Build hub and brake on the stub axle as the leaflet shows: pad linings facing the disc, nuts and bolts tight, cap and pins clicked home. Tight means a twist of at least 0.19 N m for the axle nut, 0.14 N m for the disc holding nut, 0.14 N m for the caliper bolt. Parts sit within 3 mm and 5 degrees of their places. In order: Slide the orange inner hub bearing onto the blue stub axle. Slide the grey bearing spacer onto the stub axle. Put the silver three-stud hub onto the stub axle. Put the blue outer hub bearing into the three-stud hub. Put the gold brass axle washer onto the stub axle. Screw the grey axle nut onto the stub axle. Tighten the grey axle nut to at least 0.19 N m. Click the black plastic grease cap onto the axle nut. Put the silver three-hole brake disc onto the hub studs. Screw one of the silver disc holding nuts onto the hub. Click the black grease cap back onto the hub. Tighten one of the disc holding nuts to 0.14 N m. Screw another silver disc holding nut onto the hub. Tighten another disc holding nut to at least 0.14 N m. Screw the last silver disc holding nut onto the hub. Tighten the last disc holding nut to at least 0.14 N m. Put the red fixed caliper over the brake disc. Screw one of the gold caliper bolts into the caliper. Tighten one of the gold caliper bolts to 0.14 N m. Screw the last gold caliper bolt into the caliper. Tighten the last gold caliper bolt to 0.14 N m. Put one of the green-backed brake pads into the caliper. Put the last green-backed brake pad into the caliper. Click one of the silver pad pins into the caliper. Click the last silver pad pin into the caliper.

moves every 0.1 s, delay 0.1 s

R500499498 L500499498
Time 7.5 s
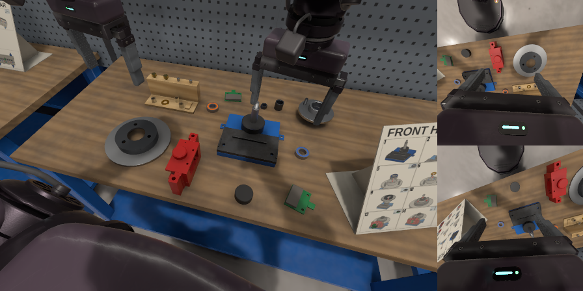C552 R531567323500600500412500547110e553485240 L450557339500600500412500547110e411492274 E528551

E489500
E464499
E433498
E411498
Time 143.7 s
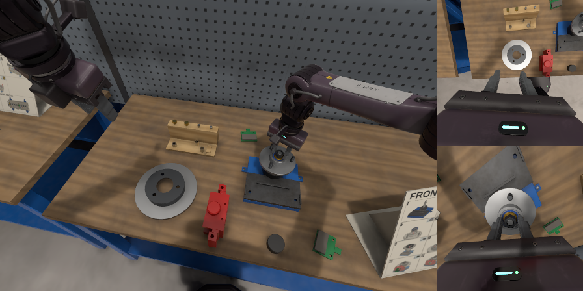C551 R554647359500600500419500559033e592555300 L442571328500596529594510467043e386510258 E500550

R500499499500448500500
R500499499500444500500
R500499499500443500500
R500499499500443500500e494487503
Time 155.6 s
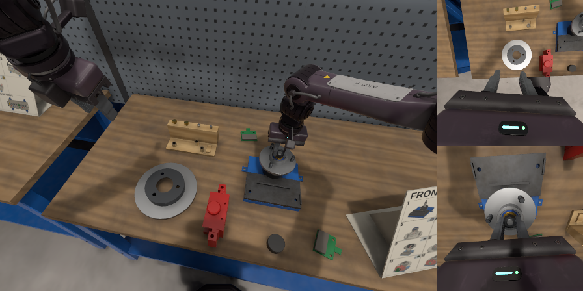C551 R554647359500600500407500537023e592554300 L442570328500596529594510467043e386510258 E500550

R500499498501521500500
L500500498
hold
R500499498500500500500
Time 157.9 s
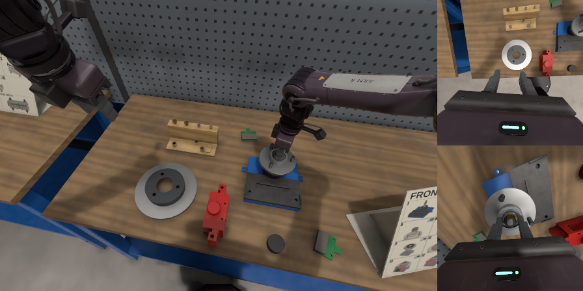C551 R554648359500600500476500403033e588544301 L442570328500596529594510467043e386510258 E500550

R501500498500443500500e498500501
R500499499500443500500e497504502
R500500499500444500500e499504501
R501499499500444500500
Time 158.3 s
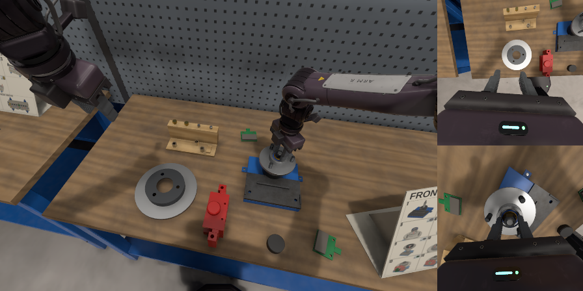C551 R554648359500600500558500419033e588544301 L442571328500596529594510467043e386510258 E500550

R501499499500443500500e498501501
R500498499501442500500e499504501
R501500498500443500500e499503501
R500499499500443500500e497503502
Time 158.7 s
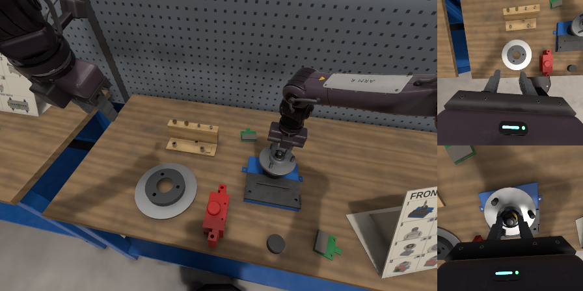C551 R554648359500600500600500493033e588544301 L442571328500596529594510467043e386510258 E500550

R500500499500443500500
R500500498500443500500e495498502
R500498499500443500500e498502501
R501499499500443500500e499504501
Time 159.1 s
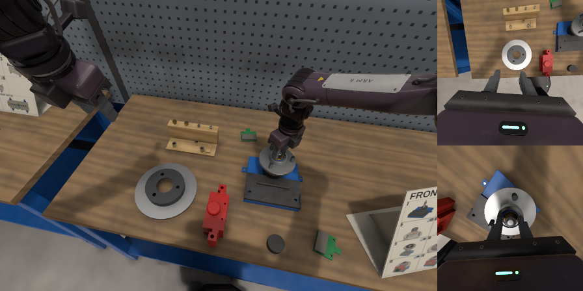C551 R554647359500600500570500572033e588543301 L442571328500596529594510467043e386510258 E500550

R501500498500443500500e498500501
R501499498500457500467e498500501
R500499499500480500500
R500500499500495500500
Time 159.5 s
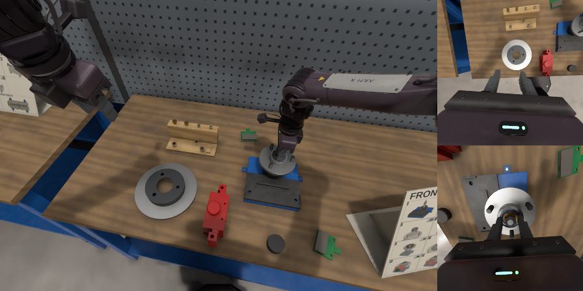C551 R554648359500600500516500599032e588543301 L442571328500596529594510467043e386510258 E500550

hold
hold
hold
R500499498500512500500
R500499498500534500500
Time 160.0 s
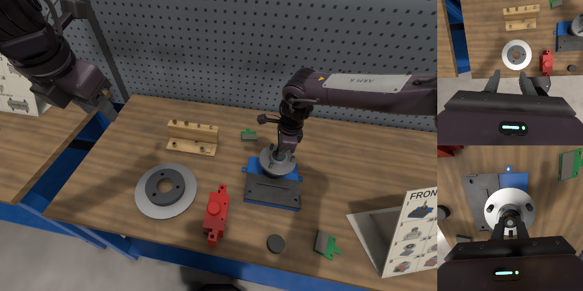C551 R554648359500600500518500598023e588544301 L442571328500596529594510467043e386510258 E500550

R500499498500549500500
R500499498500553500500
R500499498500553500500
R500499498500553500500
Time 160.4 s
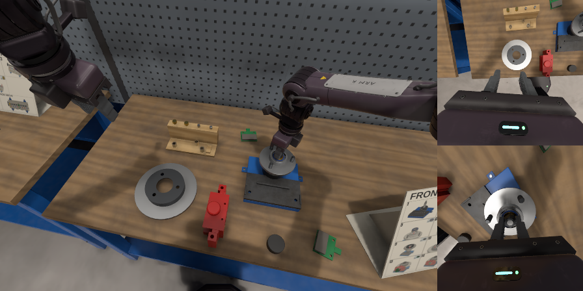C551 R554648359500600500578500562023e590549300 L442571327500596529594510467043e386510258 E500550

R500499498500553500500
R500499498500553500500
R500499498501554500500e499503502
R500499498501554500500
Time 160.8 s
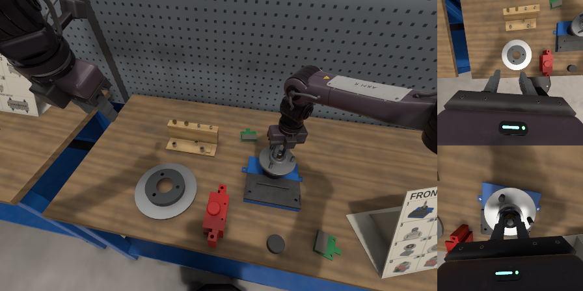C551 R554648359500600500599500485023e591553300 L442571327500596529594510467043e386510258 E500550

R500499498500553500500e496500502
R500499498500553500500
R500499498500553500500e496500503
R500499498500554500500e495497502
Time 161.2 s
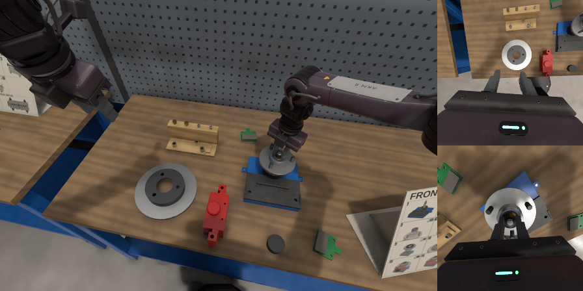C551 R554648359500600500557500418023e591553300 L442571327500596529594510467043e386510258 E500550

R500499498500554500500e496499503
R500499498500553500500e497503502
R500499498500553500500e497502502
R500499498501554500500e498501501
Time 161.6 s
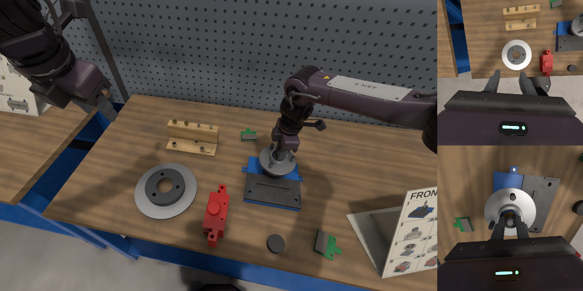C551 R554647359500600500479500402023e591552300 L442570327500596529594510467043e386510258 E500550

R500499498501554500500e498501502
R500499498500554500500e496500503
R500499498500541500500e496500503
R500499498500519500500
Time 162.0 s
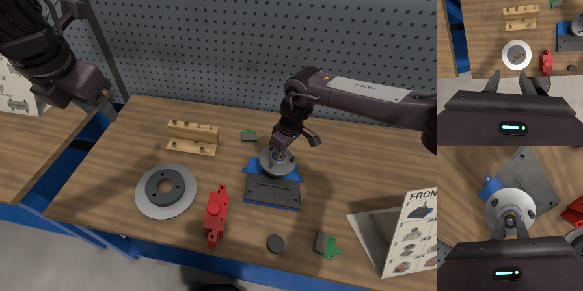C551 R554648359500600500415500447023e591552300 L442571327500596529594510467043e386510258 E500550

hold
hold
R500499498500513500500
R500499498500525500500e497503502
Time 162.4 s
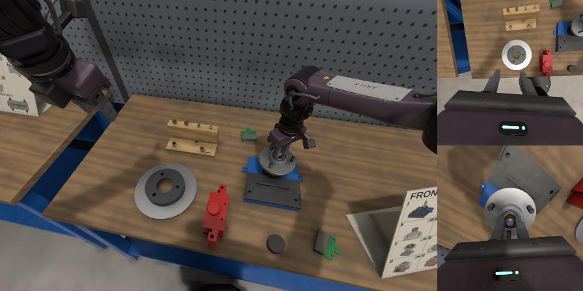C551 R554648359500600500410500457023e591553300 L442570327500596529594510467043e386510258 E500550

R500499498501528500500e498499502
R500499498501529500500
R500499498500529500500e497504503
R500499498500527501500
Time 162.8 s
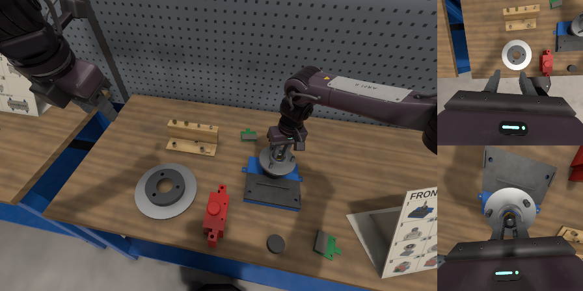C551 R554648359500600500400500498023e591553300 L442571327500596529594510467043e386511258 E500550

R500499498500517501500
hold
R500499499500502500500
hold
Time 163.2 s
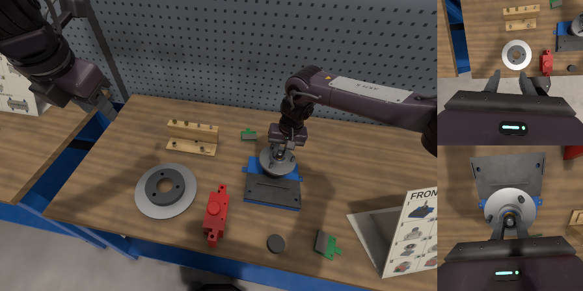C551 R554648359500600500401500517023e592554300 L442570327500596529594510467043e386510258 E500550

hold
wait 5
R501498499500501500510
hold
hold
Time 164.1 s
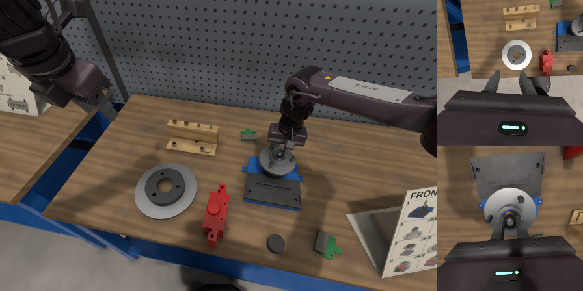C551 R554648359500600500402500518023e592554300 L442570328500596529594510467043e386510258 E500550

hold
R500499498
hold
R500500498500489500500
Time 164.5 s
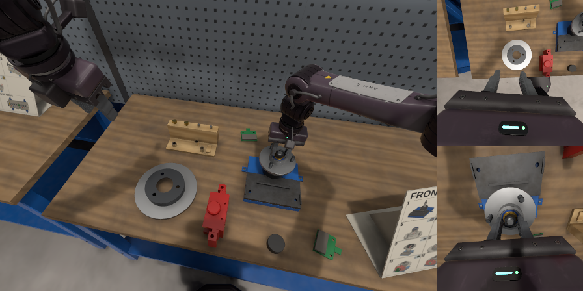C551 R554647359500600500402500518033e592554300 L442570328500596529594510467043e386510258 E500550

R500500498500471500500
R500499499500459500500e494489504
R501499499500455500500
R500499499500454500500
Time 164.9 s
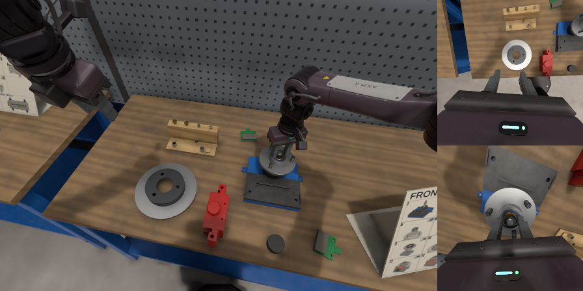C551 R554648359500600500407500464033e591551300 L442571328500596529594510467043e386510258 E500550

R500499498500454500500
R500499498500465500467
R500499499501484500500
hold
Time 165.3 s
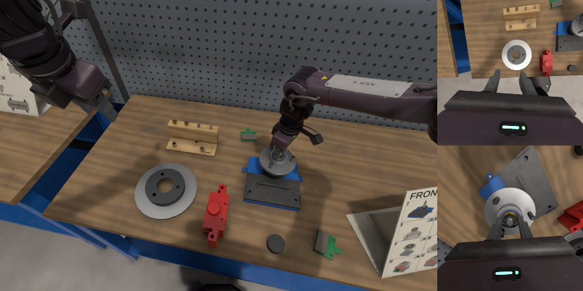C551 R554648359500600500435500424033e590548300 L442571328500596529594510467043e386510258 E500550

R502499498500500500500
R501499498
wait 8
R501500498
hold
hold
R501500498500511500500
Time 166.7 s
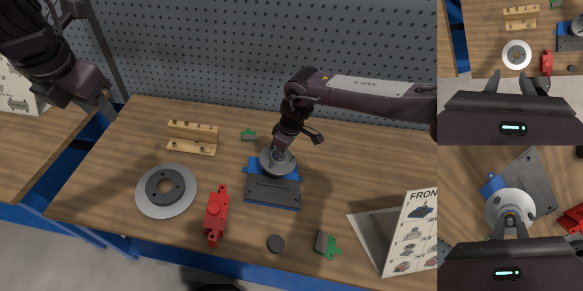C551 R554648359500600500435500424023e590548300 L442571327500596529594510467043e386510258 E500550

R501500498500523500500
R501500498500527500500e498504501
R501500498500528500500 Le502498502
R501500498500528500500
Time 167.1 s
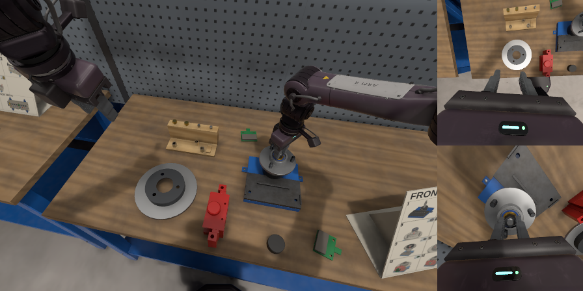C551 R554647359500600500416500446023e591548300 L442570328500596529594510467043e387510258 E500550

R501500498500526500500
R501500498500517500500
R500500498500508500500
hold
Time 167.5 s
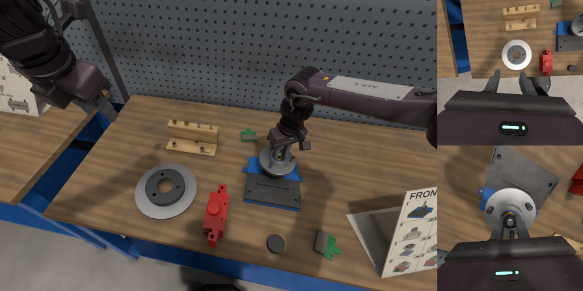C551 R554648359500600500404500472025e591551300 L442571328500596529594510467043e386510258 E500550

hold
R500500499500502500510
R500499499500501500508
R500499499500501500500
hold
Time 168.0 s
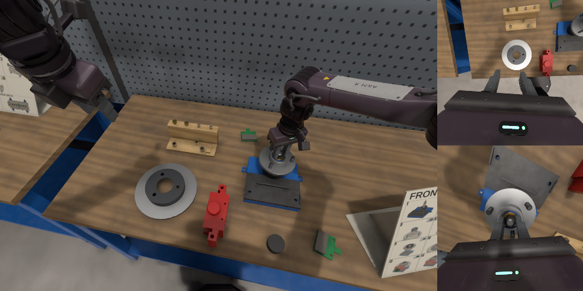C551 R554648359500600500404500473028e591551300 L442571328500596529594510467043e386510258 E500550

hold
hold
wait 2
R501490499
R500481497
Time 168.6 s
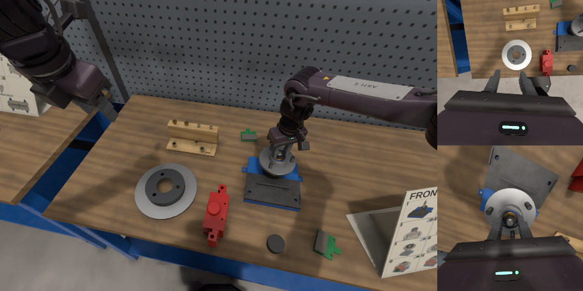C551 R554648359500600500404500474032e591550300 L442571328500596529594510467043e386510258 E500550

R499479489500499500500e506487496
R498484477500497500540e510485493
R496498460500494500540e518493488
R494513446500492500540e521503486
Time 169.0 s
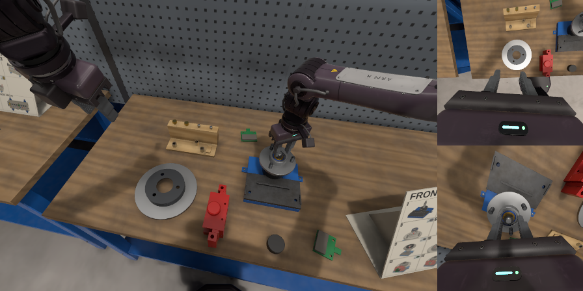C551 R553640352500600501404500470032e598545295 L442571327500596529594510467043e386510258 E500550

R493521440499491500540e522507485
R493521440499491500536
R493521440500491500500
R492521441500491501500
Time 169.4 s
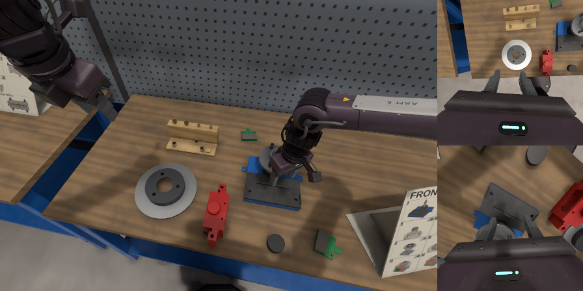C551 R550648327501600500409501458073e607549289 L442570328500596529594510467043e386510259 E500550

R492521440500491500500e508511493
R493520442500491500500e505509496
R493520450499492500500
R495521460499494500500
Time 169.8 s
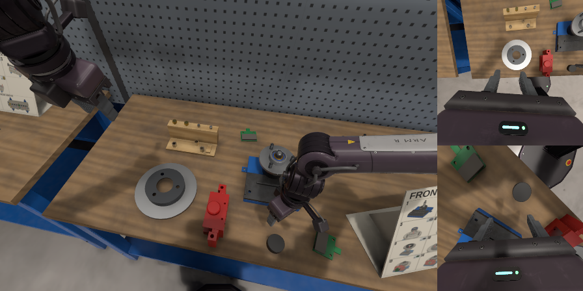C551 R547658301500600501416501446074e609554287 L442571328500596529594510467043e386510259 E500550

R497520476500496500500
R499517489
R500510496
hold
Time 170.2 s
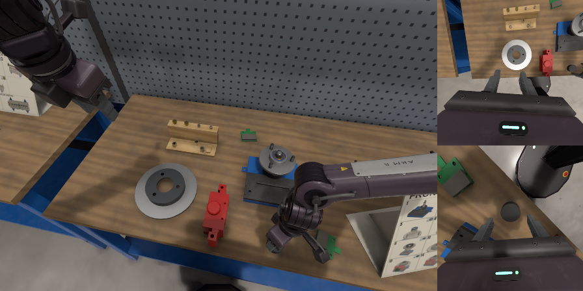C551 R545666293501600500419501442074e609559287 L442571328500596529594510467043e387510259 E500550

hold
hold
hold
hold
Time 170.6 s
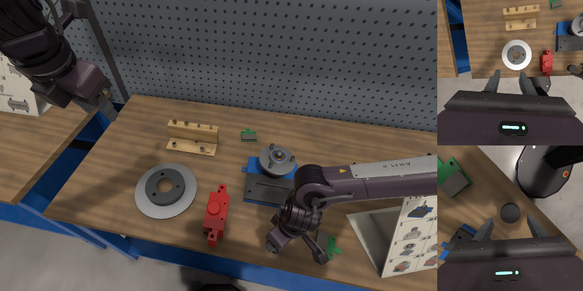C551 R545667293500600500419501442074e609559287 L442571328500596529594510467043e386510259 E500550

R500500501
hold
hold
hold
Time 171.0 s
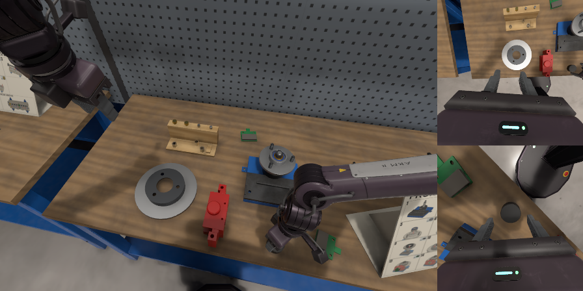C551 R545667293500600500419501442074e609559287 L442571328500596529594510467043e386510259 E500550

R500506498
R500514498500500501500
R500519499
R500521499
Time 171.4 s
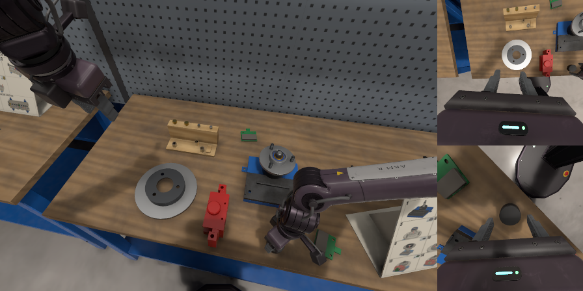C551 R545672293500600500419500442074e608562287 L442571328500596529594510467043e386510259 E500550

R500518499e493507505
R500512499500500500500
hold
R500501499
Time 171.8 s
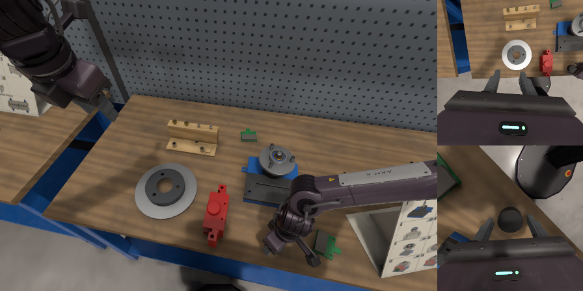C551 R545678293500600500419500442074e606565289 L442571328500596529594510467043e386510259 E500550

R500499499500500500460
R500499499500500500460
R500500499500500500460
hold
R500499499500500500460
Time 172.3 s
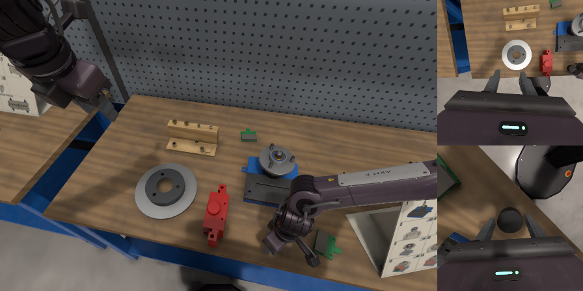C551 R545678293500600500419500442053e606565289 L442571328500596529594510467043e386510259 E500550

R500499499500500500460
R500499499500500500490
R501500499500500500490
R501500499500500500490
hold
R500499499
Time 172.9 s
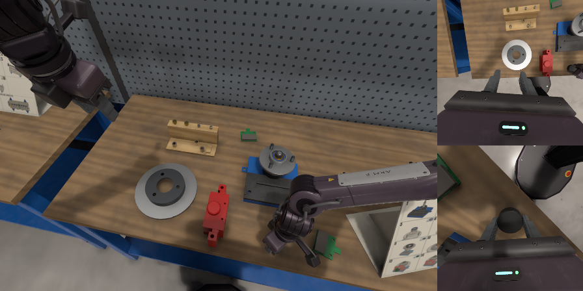C551 R545678293500600499419500442053e606565289 L442571328500596529594510467043e386510259 E500550

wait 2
R500490499
R500480500
R501469505500501500500
R502460512500502500500
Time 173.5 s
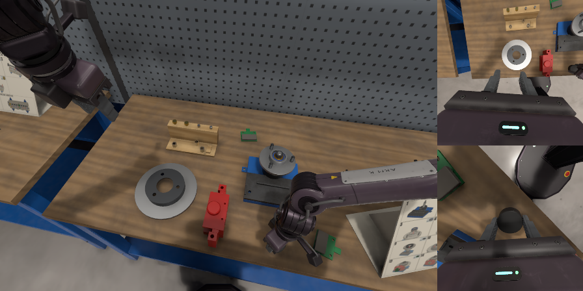C551 R545672293500600499419499442053e608561287 L442571328500596529594510467043e386510259 E500550

R503452521500503500500e507473496
R504448527500503500500e504470497
R504447530500504500500e502473496
R504450533500505500500e499475498
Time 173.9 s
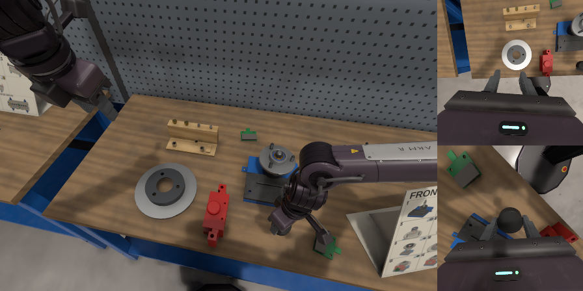C551 R547651303499600500416499445053e611549285 L442571328500596529594510467043e386510259 E500550

R505459541500506499500e495478503
R506469550500506500500e487477509
R507483556500507500500e481484515
R508494560500508500500e477492519
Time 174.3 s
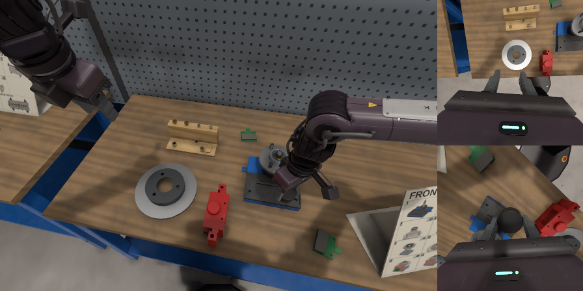C551 R549635323499600500412499453053e607539288 L442571328500596530594510467043e386510259 E500550

R508499560500508500500
R508499559501508500500
R507502551501507499500
R506506541501505499500
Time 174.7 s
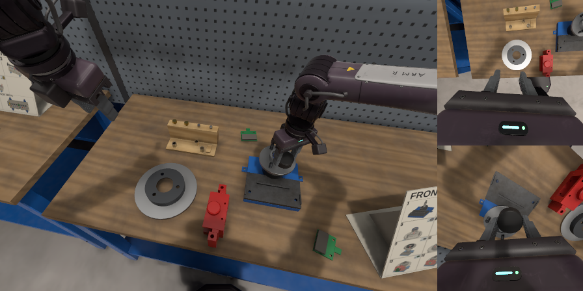C551 R553634349499600499406499465053e595540296 L442570328500596529594510467043e386510258 E500550

R504512524501503500500
R502515509
R502510501
hold
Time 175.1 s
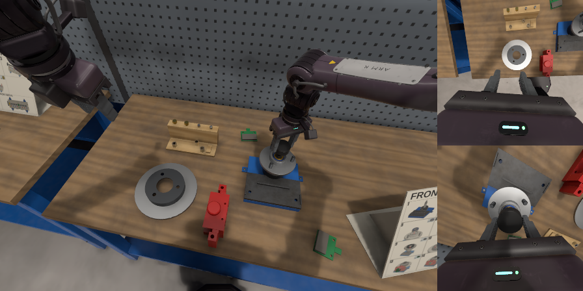C551 R554639359499600499405499468053e591543299 L442570327500596529594510467043e387510258 E500550

hold
hold
hold
hold
R500504499e494499503
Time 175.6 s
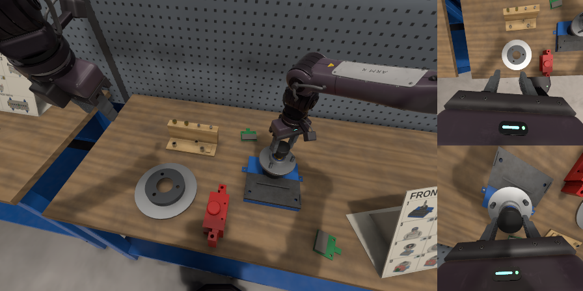C551 R554639359499600499405499468053e591543300 L442570328500596529594510467043e386510258 E500550

R500508499e495502503
R500510499
R500511498
R501510498
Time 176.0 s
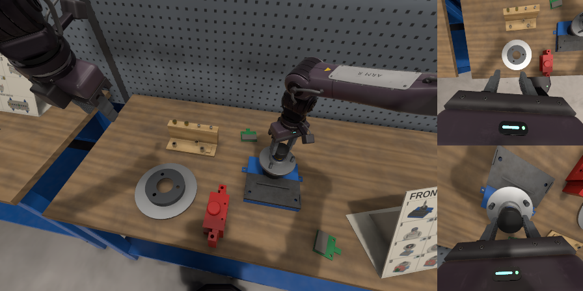C551 R554644359499600499405499468053e590545300 L442571328500596529594510467043e386510258 E500550

R501508498
R500507498
R500506499
R500506499
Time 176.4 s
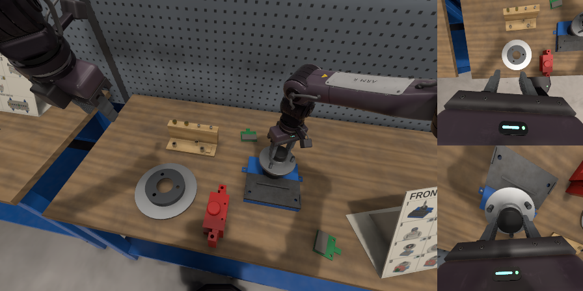C551 R554647359500600500405499468053e589547301 L442571328500596529594510467043e386510259 E500550

R500506499500500500500
hold
R500505498
hold
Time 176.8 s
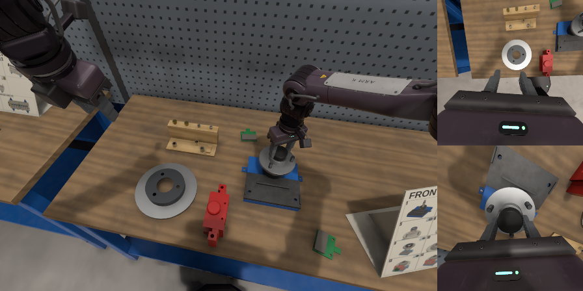C551 R554647360500600500405500468053e589547302 L442571328500596529594510467043e387510259 E500550

R500504498
R500502498
R500500498
R500498498
R500497498
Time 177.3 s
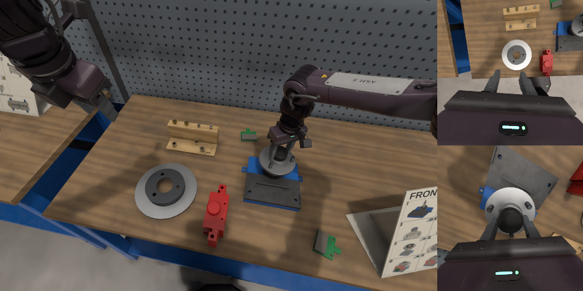C551 R554647359500600500405500468053e590547301 L442571328500596529594510467043e386510258 E500550

hold
hold
R500499498
hold
hold
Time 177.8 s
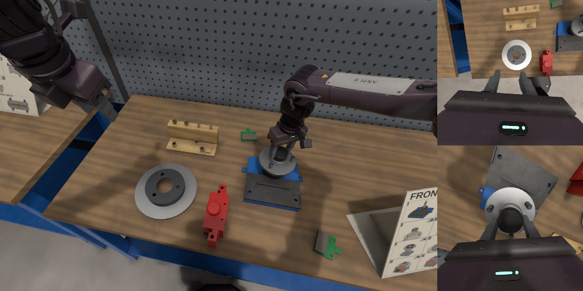C551 R554647359500600500405500468053e590547300 L442571327500596529594510467043e386510258 E500550

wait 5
R500499499500500500510
R500498498
R500496498
hold
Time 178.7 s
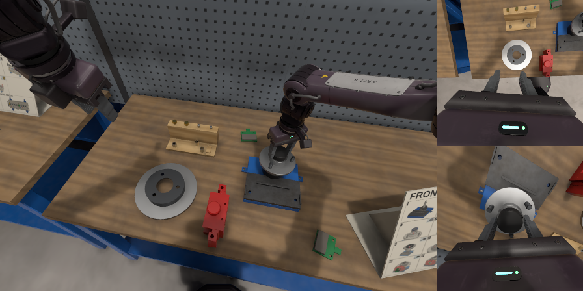C551 R554646359500600500405500468063e590546300 L442571327500596529594510467043e386510258 E500550

hold
hold
R501491499 L499508500499503499500
R500481499 L498518502498507499540
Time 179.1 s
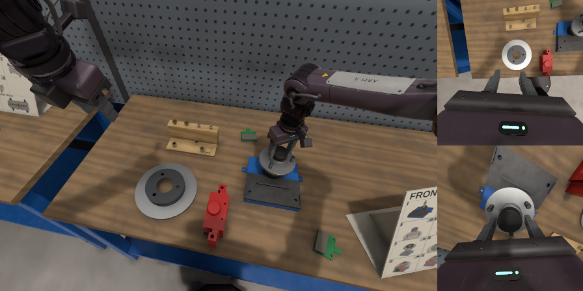C551 R554645359500600500405500468063e590546300 L441572328501596529593510465043e386511259 E500550

R496474498500495501500 L496530503498512498540
R491474497500487501540 L494540505498516497540
R482487495501472503540 L492550506498520496540e488525504
R473502494501459505540 L491556507498522495540e488528504
